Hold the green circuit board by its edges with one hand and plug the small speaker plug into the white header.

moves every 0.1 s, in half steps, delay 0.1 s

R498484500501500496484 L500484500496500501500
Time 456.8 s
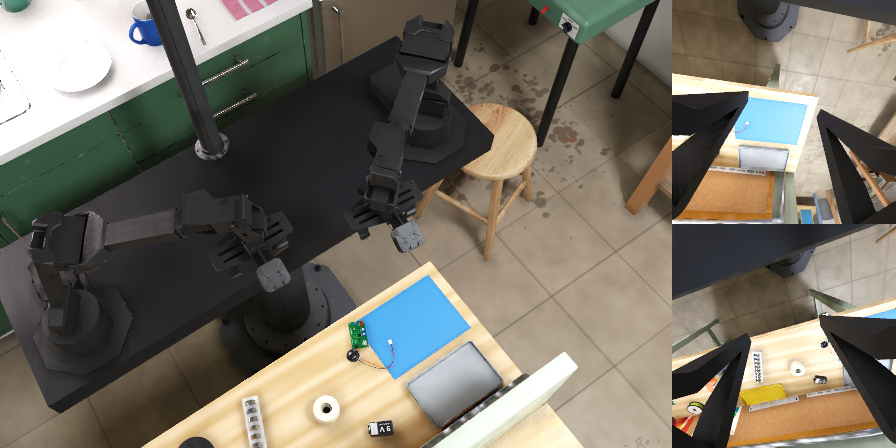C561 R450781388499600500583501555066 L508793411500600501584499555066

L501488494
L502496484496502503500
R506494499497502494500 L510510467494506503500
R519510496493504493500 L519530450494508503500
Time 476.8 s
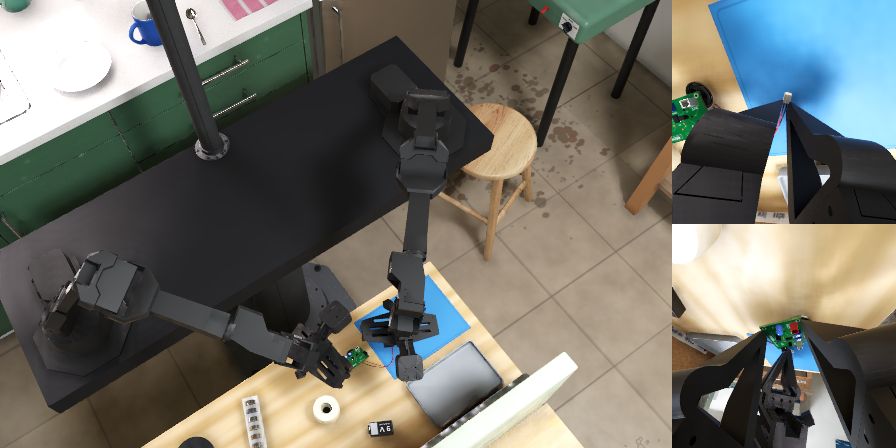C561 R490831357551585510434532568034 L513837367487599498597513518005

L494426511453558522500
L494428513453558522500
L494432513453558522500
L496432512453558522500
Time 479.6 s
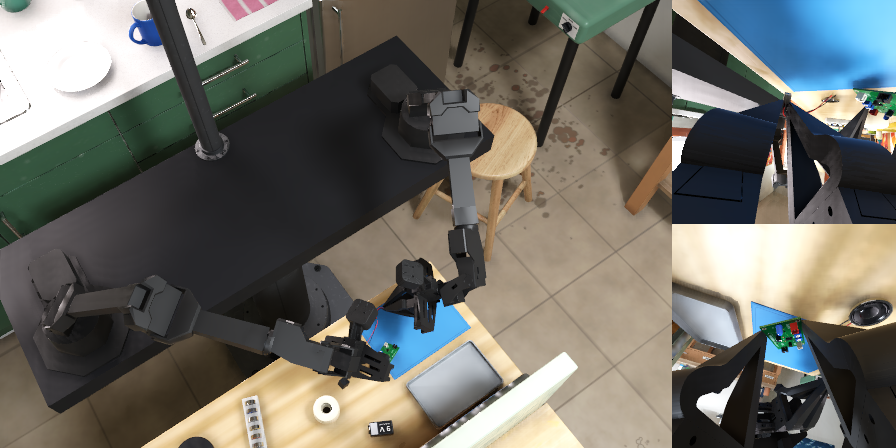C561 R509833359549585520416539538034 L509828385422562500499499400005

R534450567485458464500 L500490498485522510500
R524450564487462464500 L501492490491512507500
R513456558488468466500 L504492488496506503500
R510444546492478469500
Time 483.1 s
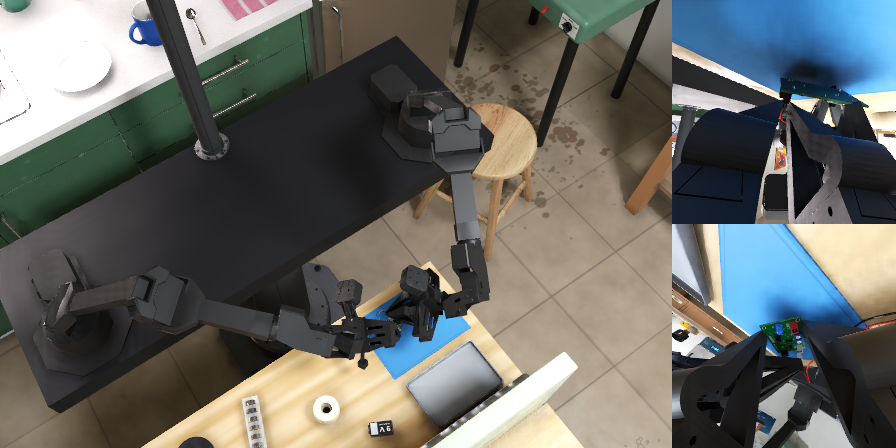C561 R514836374560574530421562505034 L510832383422562507488496401005

L495490495
L494492497
hold
hold
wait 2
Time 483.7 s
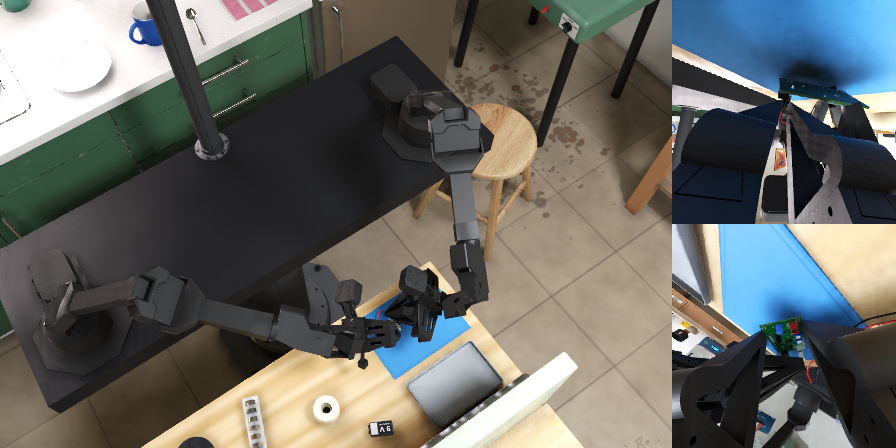C561 R514836374560574530421562504034 L510832382422562506488495401005

L496492499498502500500
L498494500
L500496500498502498500
L502498500
L506502501498500498500
L510506499501500496500
L514510500
L514512500501498496500
L514510500501498496500
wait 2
L518510498
L522512499
L527516497501496494500
L533520498
L534522498503496492500
L537524497
hold
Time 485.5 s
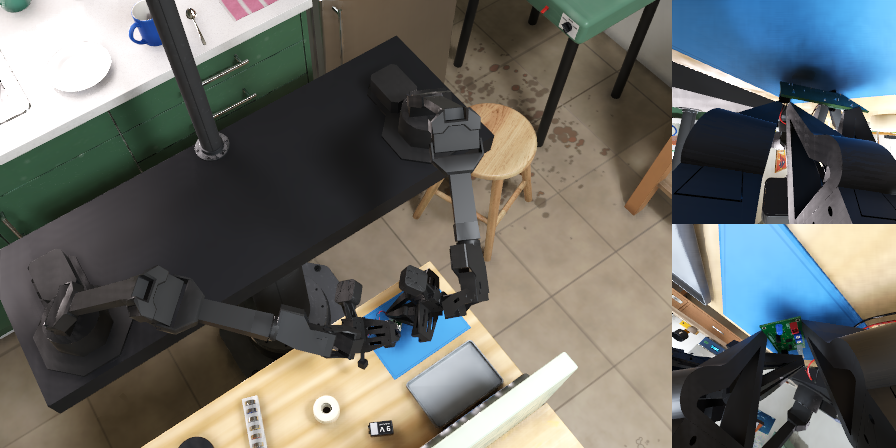C561 R514836374560574530421562504034 L511833383423563507488495401005

hold
L529516496502496500500
L521508495501498506500
L519504494502498514500
L517502494502500516500
L521506495503498510500
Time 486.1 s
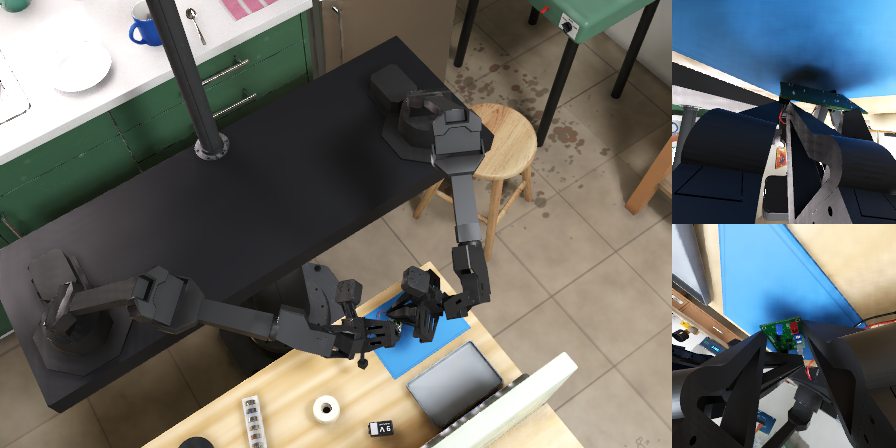C561 R514836374560574530421562505034 L511833382421560507488495401005

L525514495
L529520496502496498500
L533528496503496494500
L535528496
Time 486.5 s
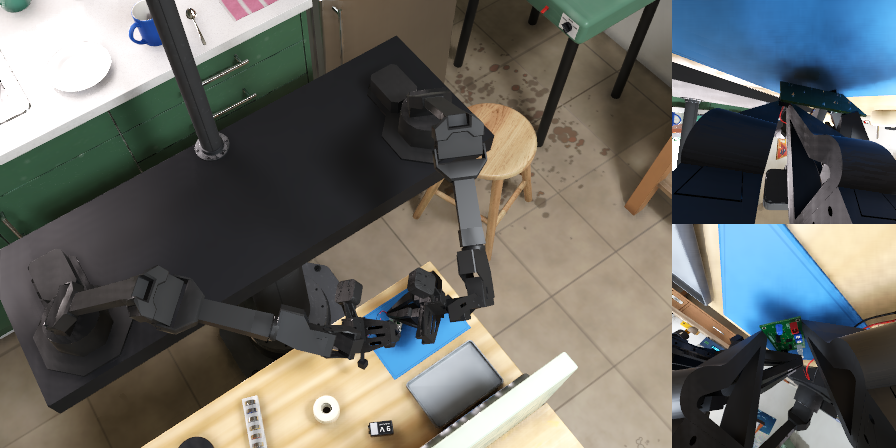C561 R514836374560574530421562505034 L511833382417555508487496401005

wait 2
L533512494496494483500
L533500492493494475500
L534498490490492466500
L538500491491492464500
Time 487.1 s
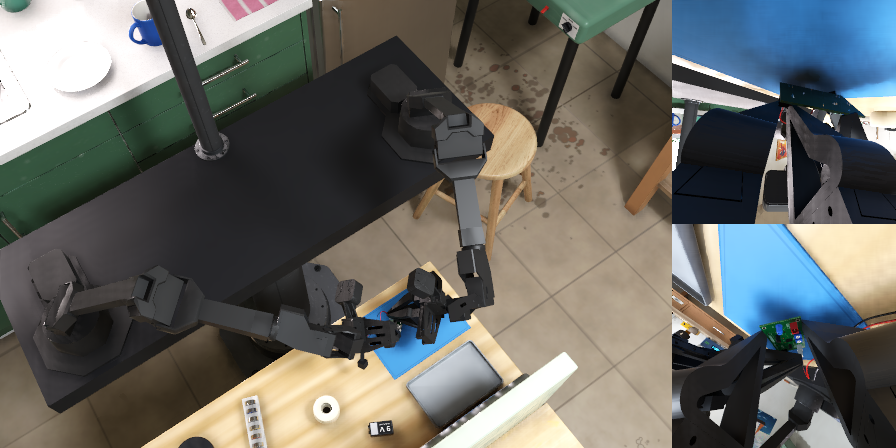C561 R514836374560574530421562505034 L511833382419557508488496401005

L541504491492492469500
L545508492
L549510492496492483500
L549508494
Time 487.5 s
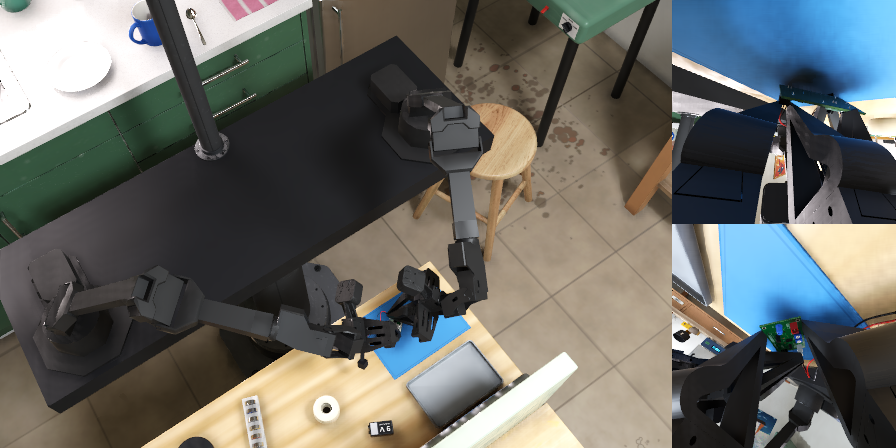C561 R514836374560574530421562505034 L512834382426567506488495401005

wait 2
L533508496499496492500
L519506496499496496500
L507488495496498497500
L497468494494500499500
L491458493492500501500
L489450492
L487448492
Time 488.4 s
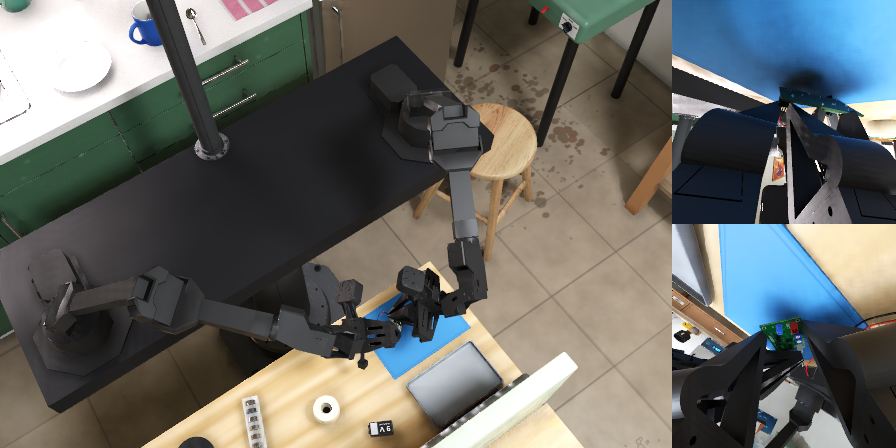C561 R515836374560574530421562506034 L512834382427568505489495401005

hold
L487448492488502502500
hold
hold
L489448491488502502510
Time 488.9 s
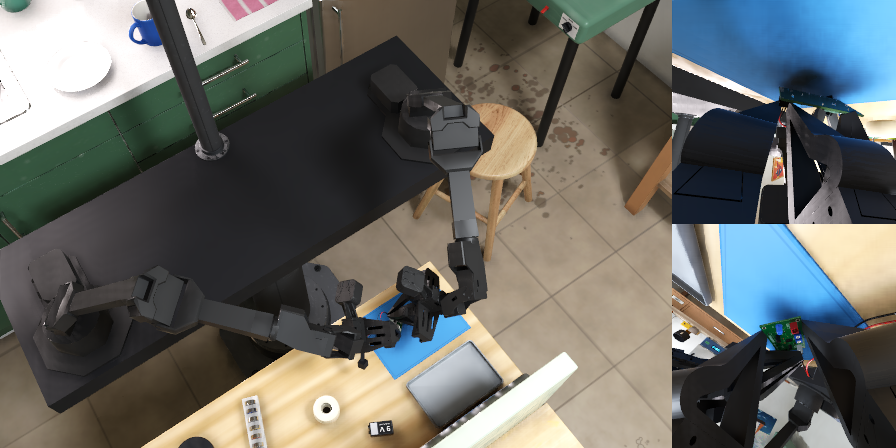C561 R515836374560574530422562505034 L512834382427568505489496401005

L489448492
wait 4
L497448492
L503444490488500498500
L508440489488498498500
L514434488
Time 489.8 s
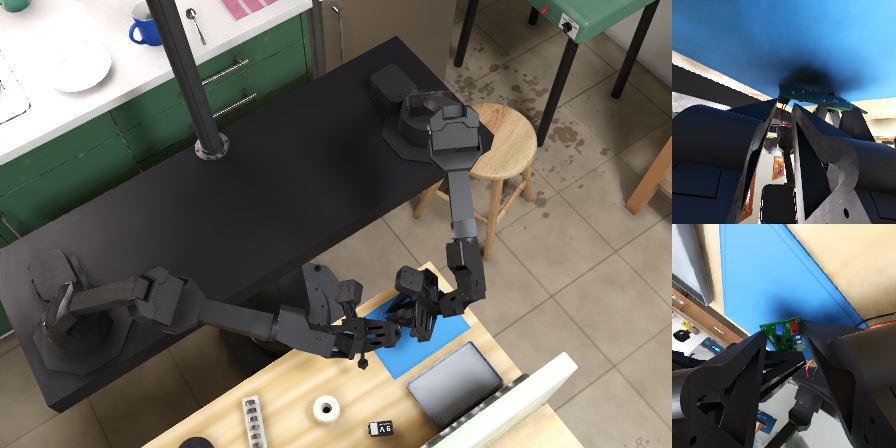C561 R515836374560574530422562505034 L511834382426568505489495401015

L518426488
R497504510 L522418489
R497502508 L523414493
R501486504500502500500 L522414499488500498500
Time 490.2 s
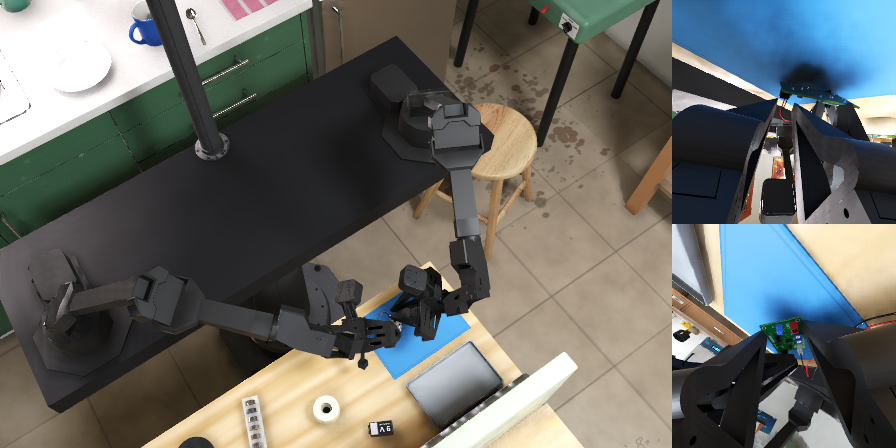C561 R515836374560574530422562505034 L513832382427568505489496401015

R508470499502508500500 L524416505490500499500
R508452497508518503500 L523418509
R509438495511524506500 L523420511
R505438495513530508500 L521422513
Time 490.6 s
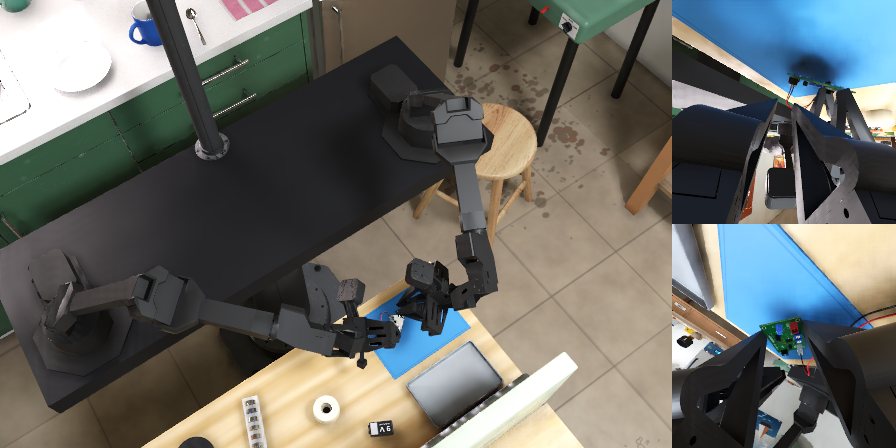C561 R514835373559575529420559511034 L516827383427568505489496401015

R501444496515532510500 L518424516
R496464497516534514500 L518424516
R496476497516534516500 L518424516
R496480497516534516500 L518426516
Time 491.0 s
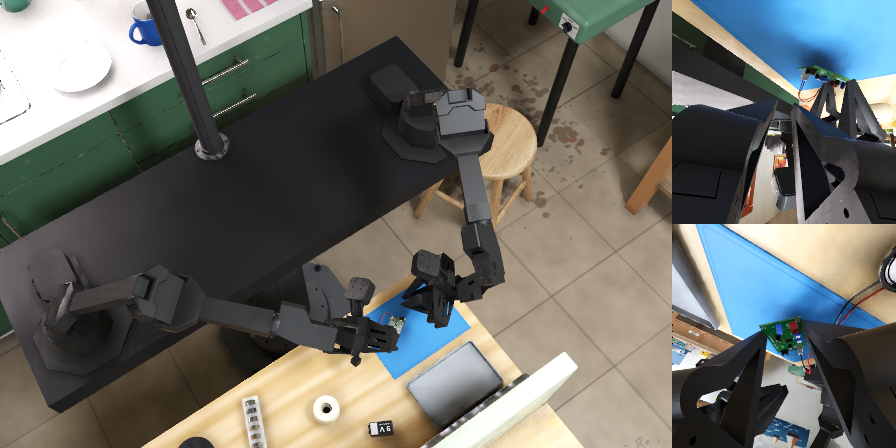C561 R513835372556579525418548531034 L519822386427568505489496401015

R496484497516534516500 L518426516
R496488497516534518500 L518426518
R496486497516534518500 L516426518
R496482497516532518500 L518428518
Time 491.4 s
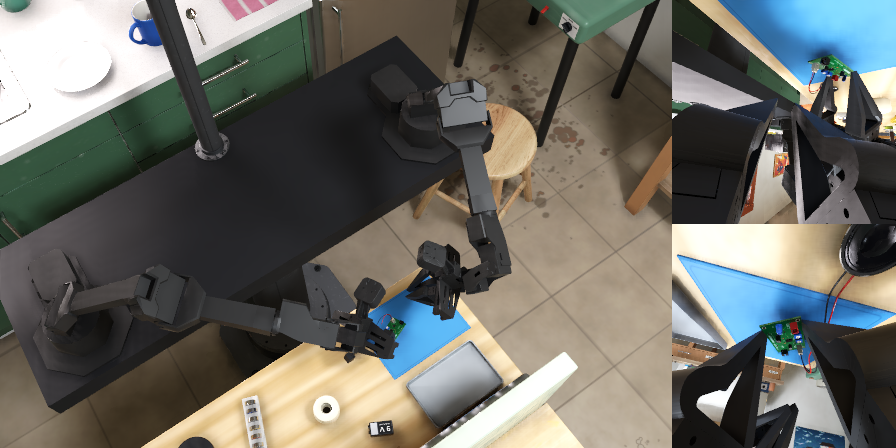C561 R511836371551583522421534551034 L521818388427568505489496401015

R496482497518532516500 L518428518
R496482497518534516500 L518430518
R497482496516534516500 L518430518
R497484492514532514500 L514434518
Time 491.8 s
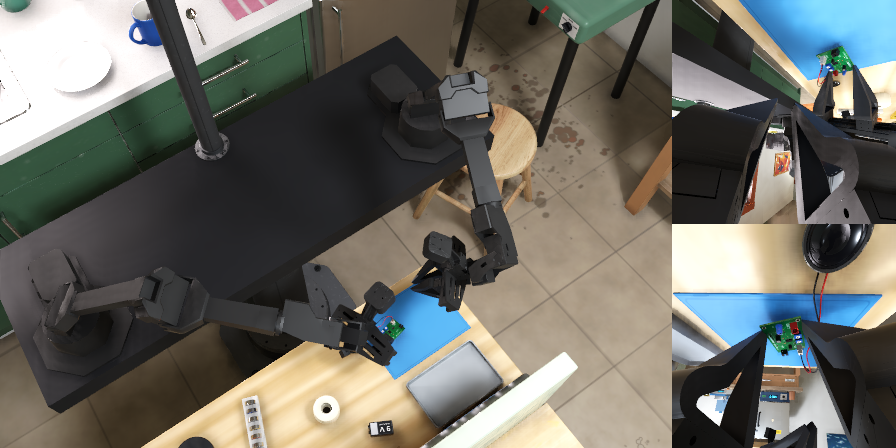C561 R510836371545587522429520567034 L524814391427568505489496401015

R497490490513526512500 L510436515
R499496492 L508442513
R499500494504508503500 L507448511
R501498496
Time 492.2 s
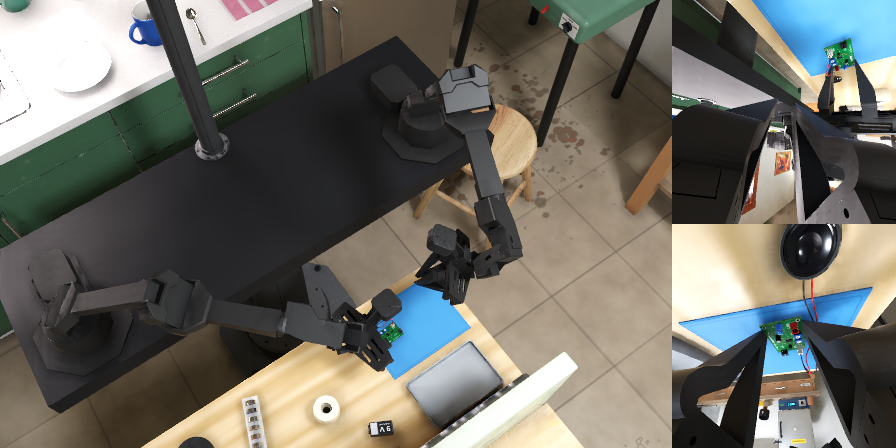C561 R509838370540589522437510577034 L525811393427568505489496401015

hold
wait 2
R503498496500502500510
R503498496500502500509
hold
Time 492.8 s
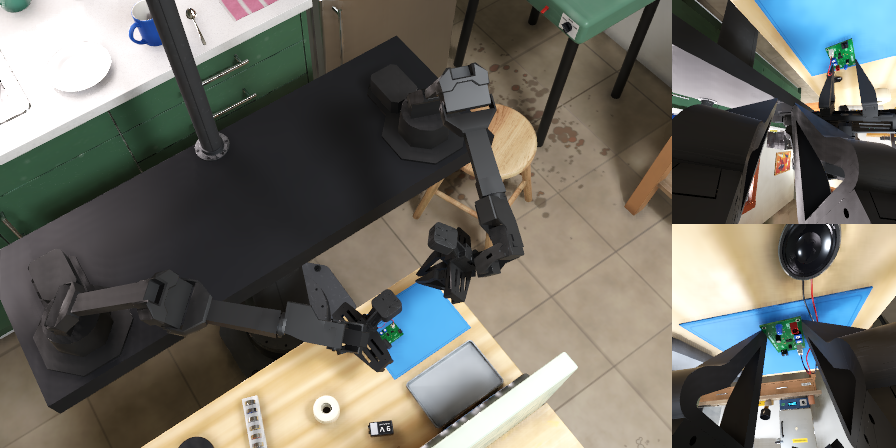C561 R509838370541589522438509577034 L526810393427568505489496401015

hold
hold
hold
hold
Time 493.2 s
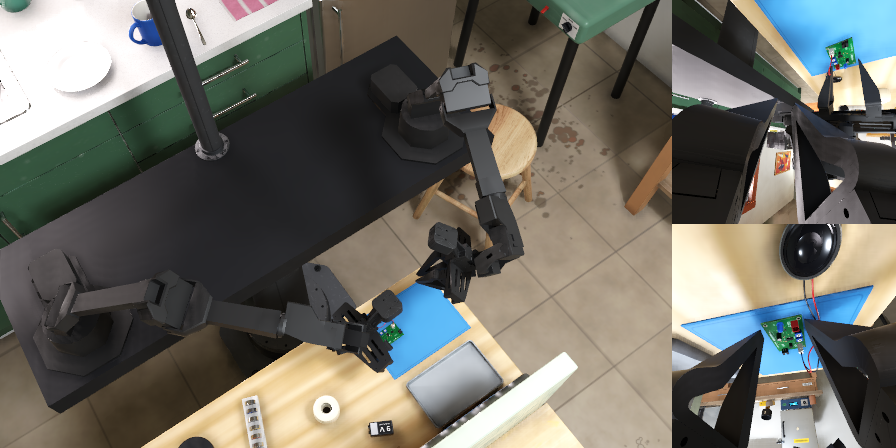C561 R509838370541589522438509578042 L526810393427568505489496401015

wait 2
R500496500
R502474498499500496500
R507438495497500492500
R499404492495498489500
R483374490
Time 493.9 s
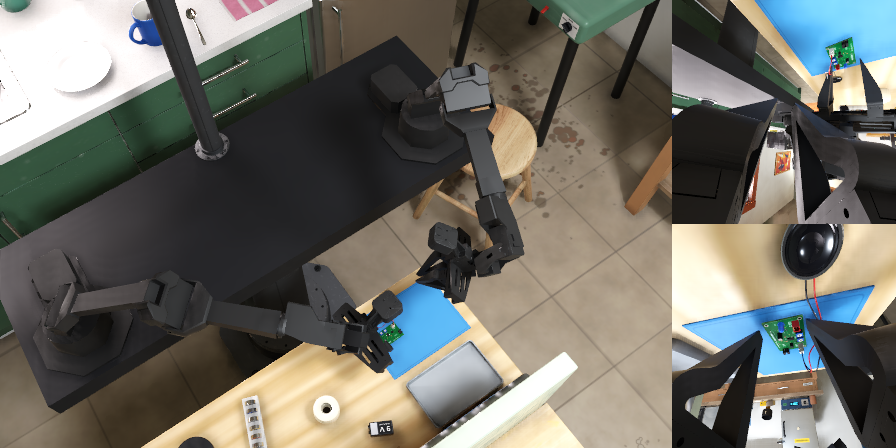C561 R509838370541589522438509578043 L526810393427568505489496401015

R472346486
R460328481
R456342480500500488500
R462366485
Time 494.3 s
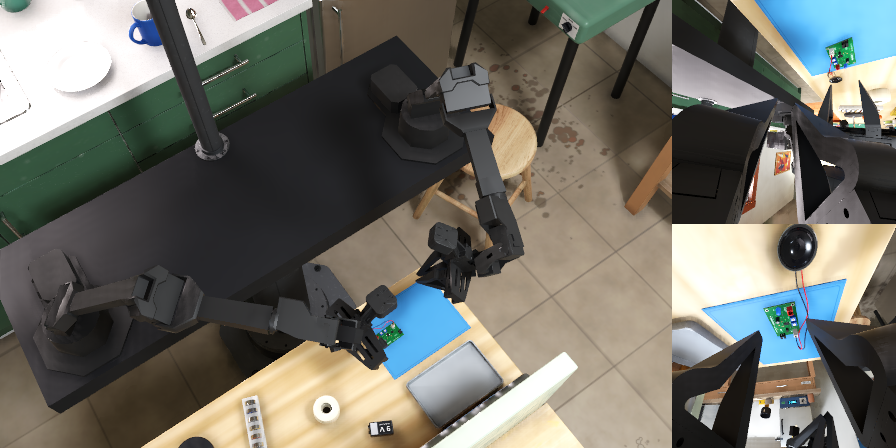C561 R505828369540589521438510577043 L526810393427568505489496401015

R473394490
R484416496
hold
hold
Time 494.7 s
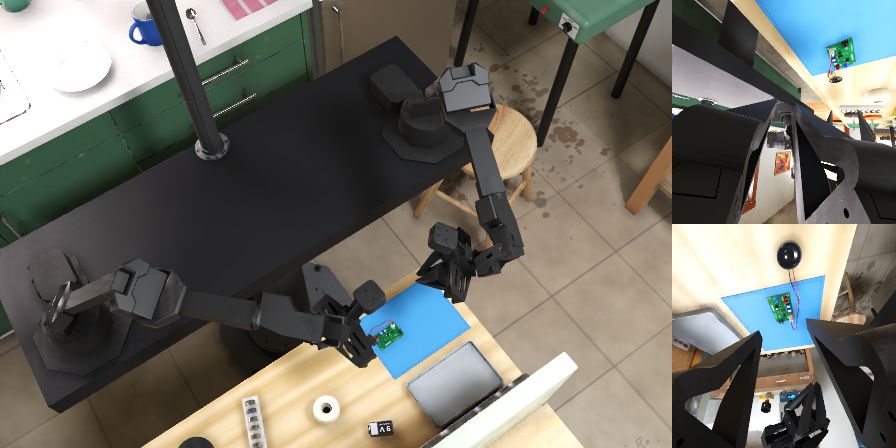C561 R500818367540589521438510578043 L526810393427568505489496401015

hold
hold
hold
hold
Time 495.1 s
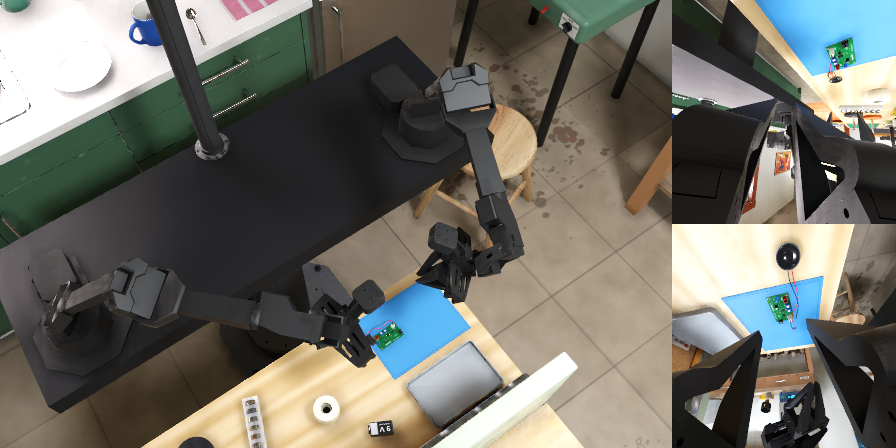C561 R500818367540589522438509578043 L526810393427568505489496401015

hold
hold
hold
hold
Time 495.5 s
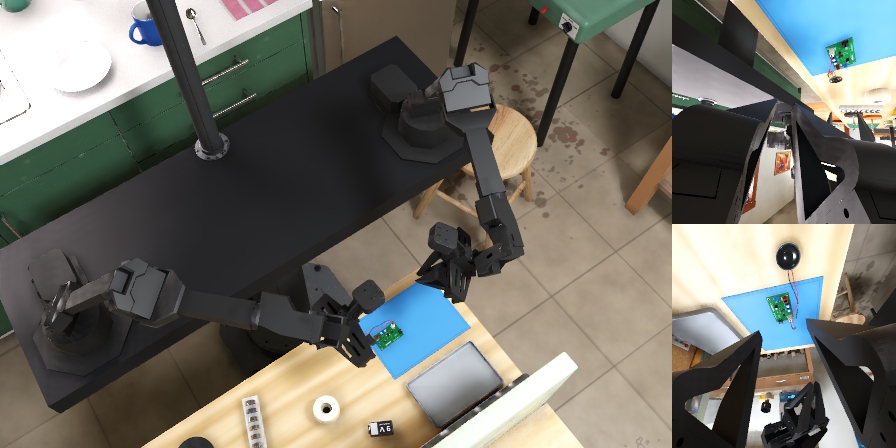C561 R500818367540589522438509578043 L526810393427568505489496401015

hold
hold
hold
hold
hold
hold
R498440500497500490500
hold
hold
hold
hold
hold
hold
hold
L500458502
done
